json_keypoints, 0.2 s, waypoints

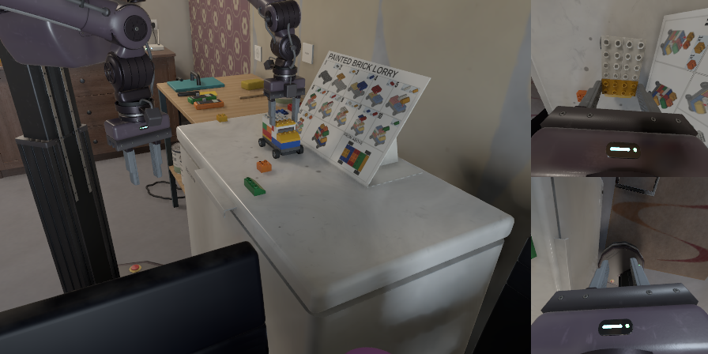R 362 -230 122, 0 0 -100, -50 -86 0, 38. L 523 234 104, 0 -1 -100, 73 68 0, 63. Base. Camera 802 -813 475, -27 84 -46, 95 31 0
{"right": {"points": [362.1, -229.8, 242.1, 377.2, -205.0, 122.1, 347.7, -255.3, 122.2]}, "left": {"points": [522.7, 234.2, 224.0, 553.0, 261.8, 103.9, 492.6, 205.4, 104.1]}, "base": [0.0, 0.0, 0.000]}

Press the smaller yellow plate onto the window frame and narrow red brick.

{"right": {"points": [361.2, -230.0, 242.5, 376.5, -205.3, 122.5, 347.1, -255.7, 122.5]}, "left": {"points": [522.1, 233.8, 223.8, 557.3, 266.8, 104.0, 487.5, 201.4, 103.6]}, "base": [0.1, 0.0, 0.000]}
